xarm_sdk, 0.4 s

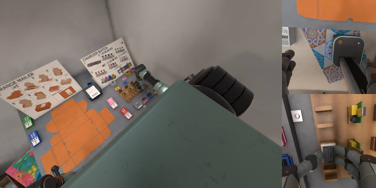R 476 -391 47, 4 0 -100, 100 -4 4, 21, tips 0 -19 145, 12 19 147, -12 19 146. L 250 269 141, 0 0 -100, 0 -100 0, 126, tips 0 75 145, 12 -74 147, -12 -74 147. Base. Camera 99 -46 816, 36 -35 -86, -69 -72 0
right.set_servo_cartesian([475.8, -391.4, 47.2, 177.9, -0.1, 87.7])
right.set_gripper_position(141)
right.move_thumb(0.0, -19.5, 145.2)
right.move_index(11.5, 18.6, 146.7)
right.move_middle(-11.5, 18.5, 146.4)
left.set_servo_cartesian([250.5, 269.3, 140.8, -180.0, 0.1, 0.0])
left.set_gripper_position(850)
left.move_thumb(0.0, 75.1, 145.4)
left.move_index(11.5, -74.1, 146.5)
left.move_middle(-11.5, -74.1, 146.5)
base.move(0.0, 0.0, 0.0)

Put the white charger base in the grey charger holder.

right.set_servo_cartesian([475.3, -392.2, 50.2, 177.9, 0.0, 87.7])
right.set_gripper_position(17)
right.move_thumb(0.0, -12.6, 143.2)
right.move_index(11.5, 12.9, 144.7)
right.move_middle(-11.5, 13.5, 145.4)
left.set_servo_cartesian([250.5, 269.2, 140.8, -180.0, 0.0, 0.0])
base.move(-0.1, 0.1, 0.0)
